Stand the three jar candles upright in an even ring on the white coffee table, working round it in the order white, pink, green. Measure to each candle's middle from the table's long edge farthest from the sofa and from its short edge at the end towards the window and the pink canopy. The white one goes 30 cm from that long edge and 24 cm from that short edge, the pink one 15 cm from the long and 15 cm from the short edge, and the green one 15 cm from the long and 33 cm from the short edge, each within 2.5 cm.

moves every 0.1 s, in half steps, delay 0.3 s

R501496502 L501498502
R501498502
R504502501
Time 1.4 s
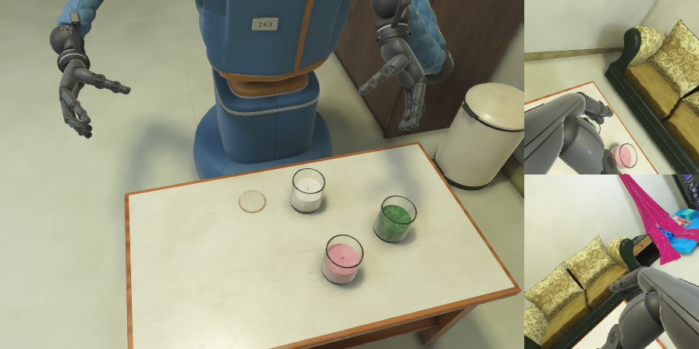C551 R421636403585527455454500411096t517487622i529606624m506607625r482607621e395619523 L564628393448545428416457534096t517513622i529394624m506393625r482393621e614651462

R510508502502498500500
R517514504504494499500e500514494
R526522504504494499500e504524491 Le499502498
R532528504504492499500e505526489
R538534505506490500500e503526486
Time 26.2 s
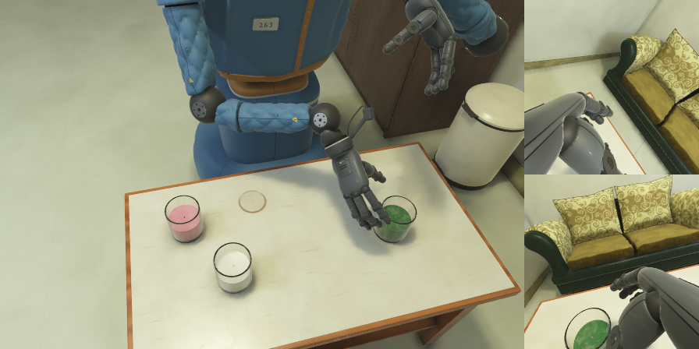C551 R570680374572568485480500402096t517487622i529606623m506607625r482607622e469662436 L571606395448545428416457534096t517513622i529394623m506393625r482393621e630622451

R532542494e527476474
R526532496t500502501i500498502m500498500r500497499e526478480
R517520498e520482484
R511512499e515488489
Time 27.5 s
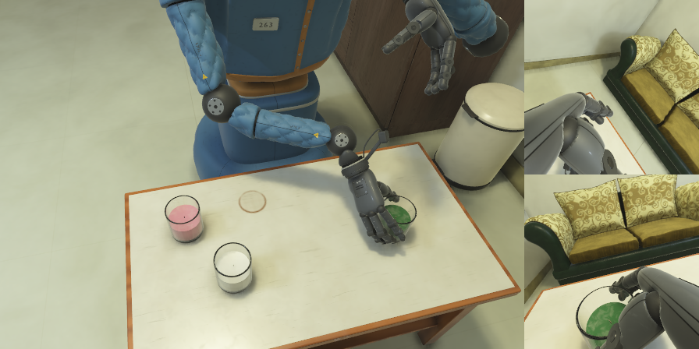C551 R581694372572568485480500402096t517490623i529603624m506602625r483600621e477656429 L571606395448545428416457534096t517513622i529394623m506393625r482393621e630622451

Rt501533504i499484504m500497500
Rt502540501i498478504m500491500
Rt502534500i498478504
Ri498477504
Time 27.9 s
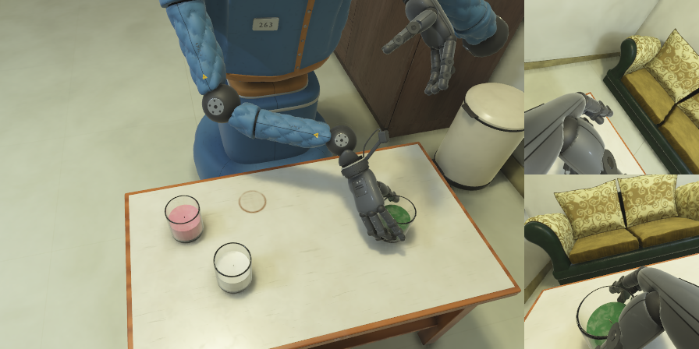C551 R581694372572568485480500402089t516494624i529602625m506596625r483594621e477656430 L571606395448545428416457534096t517513622i529394623m506393625r482393621e630622451

R500498502i499480503e500492490
R500496502i499481503e500488484
R499490504e499488485
R499478504e497486481
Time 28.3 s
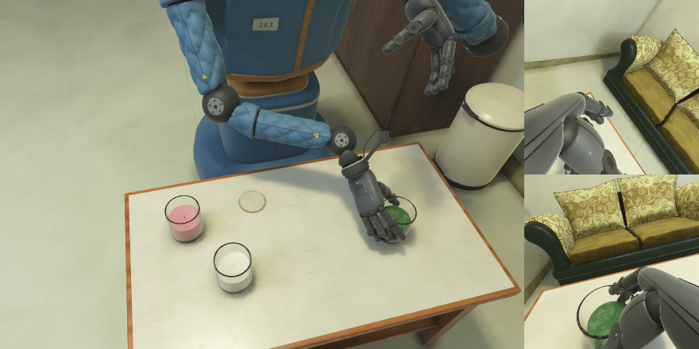C551 R581694372572568485480500402079t516501625i528600625m506593625r483596621e477656429 L571606395448545428416457534096t517513622i529394623m506393625r482393621e630622451

R500464502e495480472
R500452500t506534500e492472465
R498448500e494472466
R498464501e497482479
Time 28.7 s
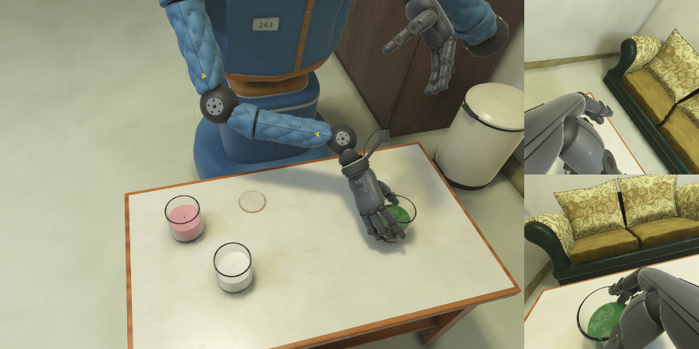C551 R581692372572568485480500402080t514500625i528600626m506592625r483596621e476653426 L571606395448545428416457534096t517513622i529394623m506393625r482393621e630622451

R498484501t507534500
hold
hold
R479490503500502500500
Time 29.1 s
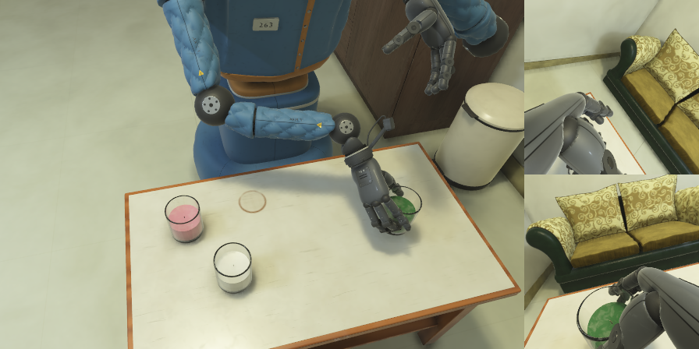C551 R581684372572568485480500402080t514500625i528599626m506592625r483596621e475648419 L571606395448545428416457534096t517513622i529394623m506393625r482393621e630622451

R455486507500506500500
R429484511500510500500e443514498
R412482515500514500500e428516501
R399486516500516500500e422518507
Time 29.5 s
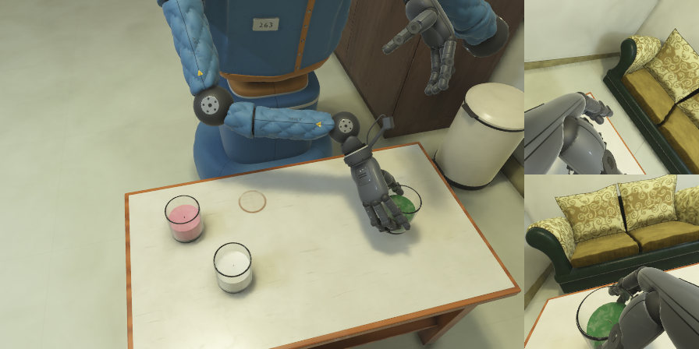C551 R579683372572568485479500402080t516500625i528599626m506592625r483596621e473649419 L571606395448545428416457534096t517513622i529394623m506393625r482393621e630622450

R395488517500518500500e420516513
R395492517500518500500t507534500m499496500e422512516
R397494518500518500500e423510520
R395496517500518500500e422506522
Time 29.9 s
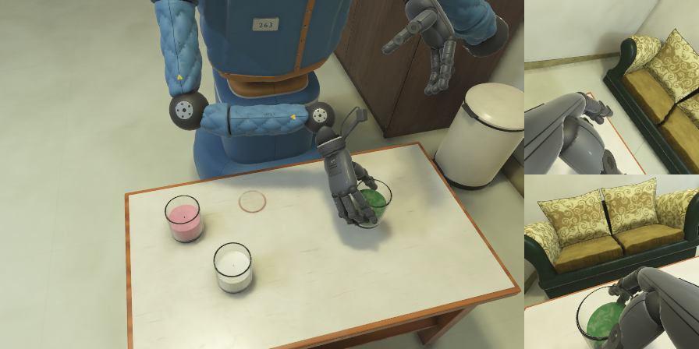C551 R561681375570568478469500405080t516500625i528599626m506592625r483596621e457653420 L571606395448545428416457534096t517513622i529394623m506393625r482393621e630622451

R395496517500518500500e422500524
R395500515500520500500e423496526
R395502515500520500500e425494529
R399508516500518500500e428492532
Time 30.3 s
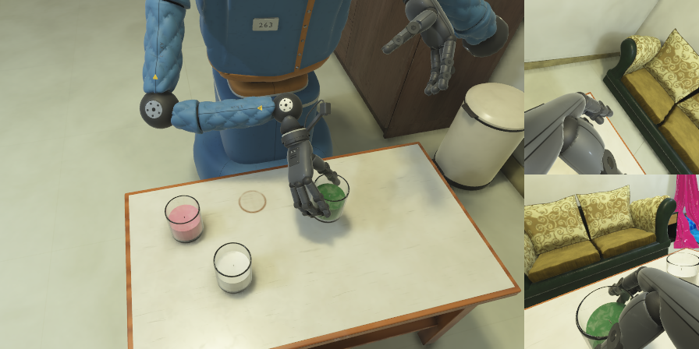C551 R537680378566568468456500410080t517499625i528599626m506591625r483596621e439655424 L571606395448545428416457534096t517513622i529394623m506393625r482393621e630622451

R408514514500516500500e434488533
R423524512500514500500e447488530
R439532512500512500500e463492526
R461536509500508502500e481500520
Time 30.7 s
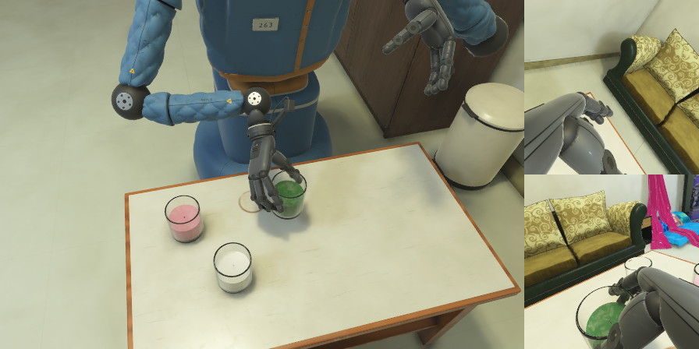C551 R514681381561568459444500417080t517499625i528599626m506591625r483596621e422654431 L571606395448545428416457534096t517513622i529394623m506393625r482393621e630622451

R478536505500506502500t504534500m499497500e495506513
R491528502e502508507
R500518502t503526502i499487503m499497500e505506503
R501508502t502508501i500496501m500499500e506502501
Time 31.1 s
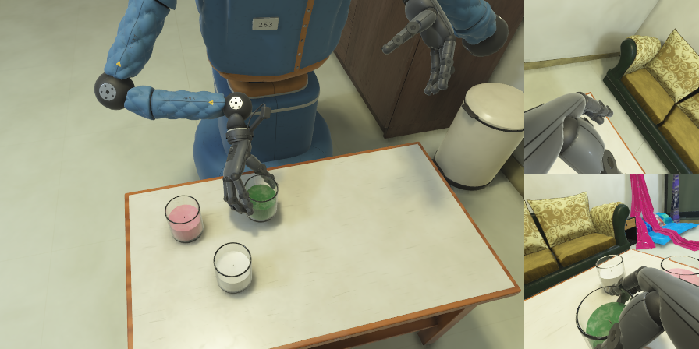C551 R500690383557568453437500423080t517499625i528599626m506591625r483596621e413653438 L571606395448545428416457534096t517513622i529394623m506393625r482393621e630622451

R500502502t501500500i500501500m500501500e504502499
R500502502500502500500t501499500i500502499r500502500e502502499
Rt501499500i500502499m500502500r500503500
R500498500500500500500t500499500i500502499m500503500r500503500
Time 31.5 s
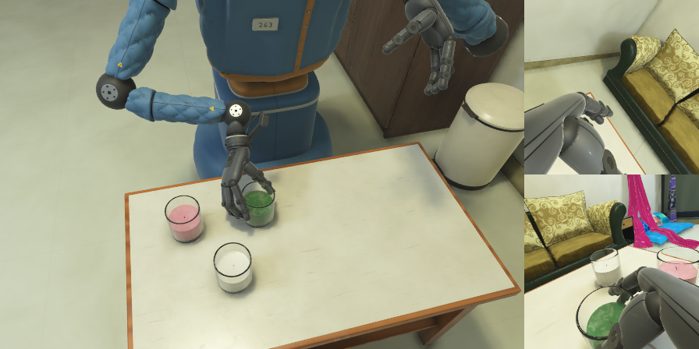C551 R499694383556568453436500423082t516498624i528600626m506592625r483596621e413653439 L570605395448545428416457534096t517513622i529394623m506393625r482393621e630622451

Rt500497499i500503499m500508500r499507500
Rt500494499i500504499m500513500r499509500
Rt500493498i501506498m500511499
R500498502
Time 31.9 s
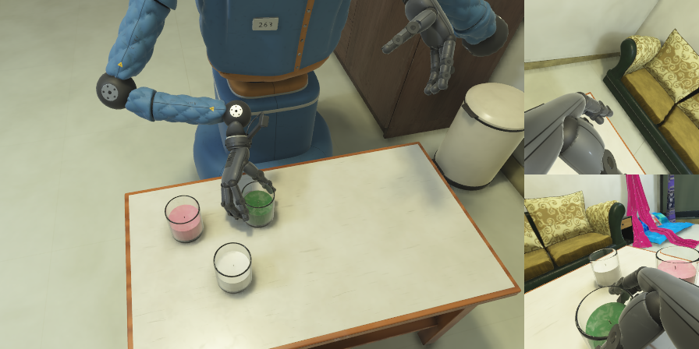C551 R499694383556567452435500424087t517494624i529601625m506594625r483598621e413653439 L570606395448545428416457534096t517513622i529394623m506393625r482393621e630622451

Rt500498499i500502499
hold
hold
hold
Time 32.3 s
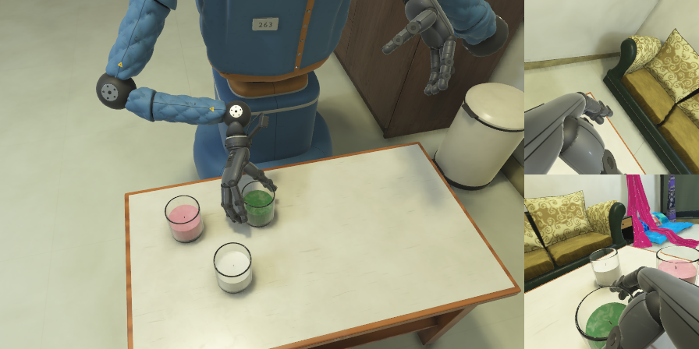C551 R499694383556568452435500424096t517487622i529607623m506607625r482607621e413653439 L571606395448545428416457534096t517513622i529394623m506393625r482393621e630622451

hold
R489482512
R474466522
R460448535497500495500
R450432543492500492500
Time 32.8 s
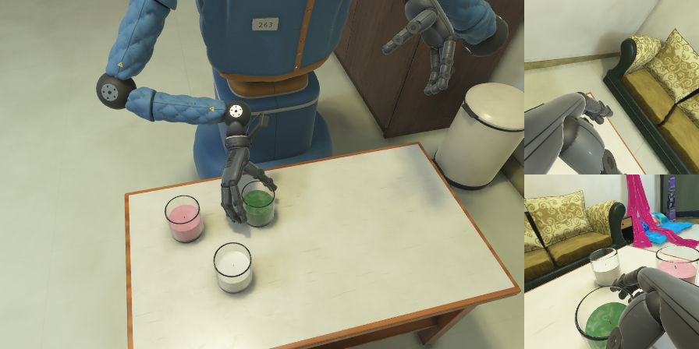C551 R499694383556568452435500424096t517487621i529606623m506607625r482607621e413653439 L571606395448545428416457534096t517513622i529394623m506393625r482393621e630622451

R448426545487500486500e435454523
R453428540485500484500e439450520
R468442531489500487500e457460516
R481460520494500492500
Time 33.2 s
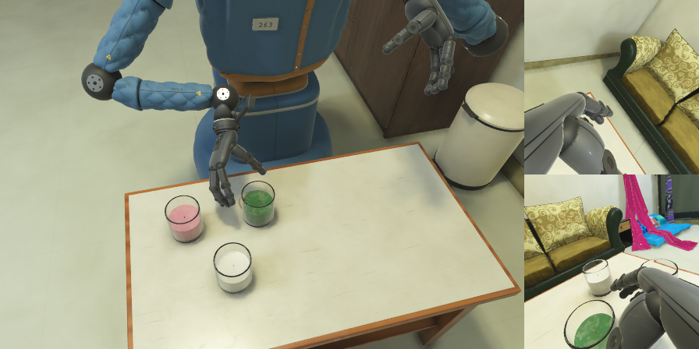C551 R489681391559563450435500424096t517487621i529607623m506607625r482607621e399645444 L570606395448545428416457534096t517513622i529394623m506393625r482393621e630622451

R492480508497500495500
hold
hold
R500496502
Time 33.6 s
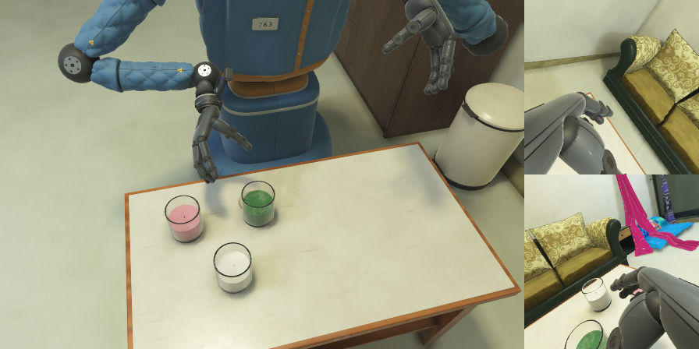C551 R483670396564555446435500424096t517487621i529607623m506607625r482607621e393639447 L570606395448545428416457534096t517513622i529394623m506393625r482393621e630622451

R500496502
hold
hold
hold
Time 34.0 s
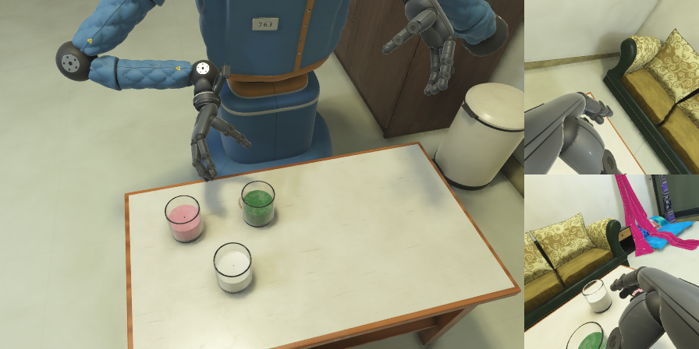C551 R483670397565554446435500424096t517487621i529607623m506607625r482607621e393638447 L570606395448545428416457534096t517513622i529394623m506393625r482393621e630622451

hold
hold
hold
hold
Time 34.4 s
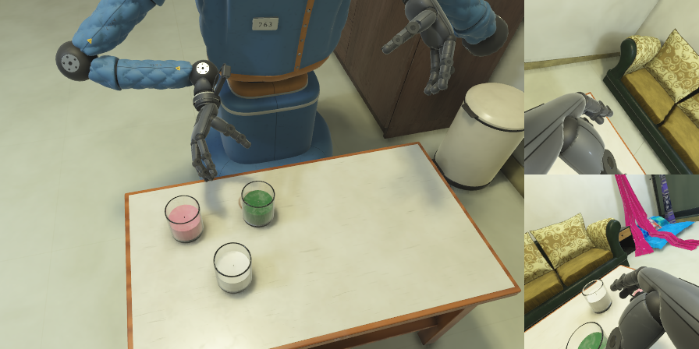C551 R483670397564554446435500424096t517487621i529607623m506607625r482607621e393638447 L570606395448545428416457534096t517513622i529394623m506393625r482393621e630622451

hold
hold
hold
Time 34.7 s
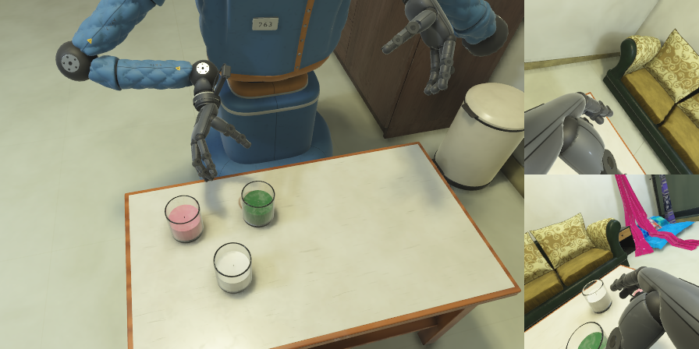C551 R483670397564554446435500424096t517487621i529607623m506607625r482607621e393638447 L570606395448545428416457534096t517513622i529394623m506393625r482393621e630622451

hold
hold
hold
hold
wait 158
done
